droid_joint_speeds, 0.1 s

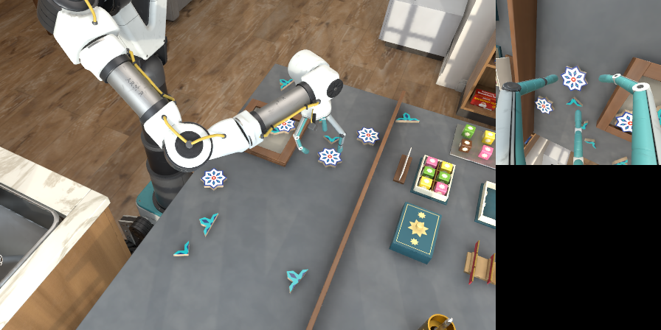R joints 55 15 -66 86 -132 85 73, 545 98 64, 22 17 -96, -95 23 -18, 96, tips 0 -54 200, 47 27 200, -48 27 200. Torso joints 480. Base. Camera 726 -734 967, -29 56 -78, 89 47 0

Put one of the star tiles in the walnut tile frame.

[0.18, -0.44, -0.01, -1.03, 0.18, 0.22, -0.46, 0.45, 0.000, 0.000, 0.000, 0.000, 0.000, 0.000, 0.000, 0.000, 0.000, 0.000, 0.000, 0.000, 0.00]
